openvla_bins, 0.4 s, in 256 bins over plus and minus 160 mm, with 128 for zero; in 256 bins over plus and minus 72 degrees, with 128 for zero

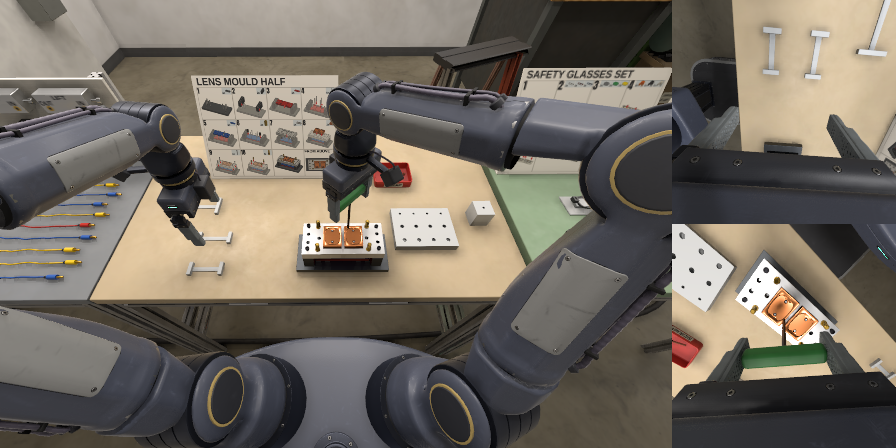R 29 -44 571, 0 57 82, -69 59 -42, 83. L -278 -13 580, 0 57 82, 0 -82 57, 106. Base. Head 0 55. Camera 656, 0 -57 -82

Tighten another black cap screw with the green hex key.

107 135 123 128 79 57 161 128 128 128 128 128 128 246 128 128 128 128 128
